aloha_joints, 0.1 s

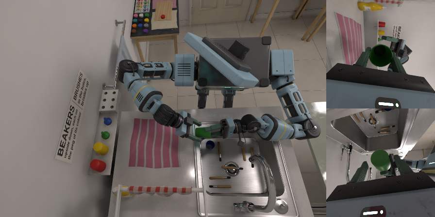R joints -3 120 48 117 152 -49 119, 445 -166 1123, 12 76 -64, -99 2 -17, 75. L joints 102 25 -69 121 45 -28 115, 445 -124 1116, 25 -97 -4, -17 -9 98, 55. Torso joints 375. Base. Camera 743 -216 1975, -44 -14 -89, -9 99 -11
[1.783, 0.439, -1.196, 2.116, 0.783, -0.482, 2.014, 0.50, -0.057, 2.100, 0.834, 2.040, 2.659, -0.856, 2.079, 0.68, 0.375, 0.000, 0.000, 0.000]

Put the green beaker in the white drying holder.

[1.782, 0.439, -1.197, 2.116, 0.783, -0.481, 2.013, 0.47, -0.118, 2.108, 0.882, 2.057, 2.619, -0.817, 2.111, 0.68, 0.376, 0.000, 0.000, 0.000]
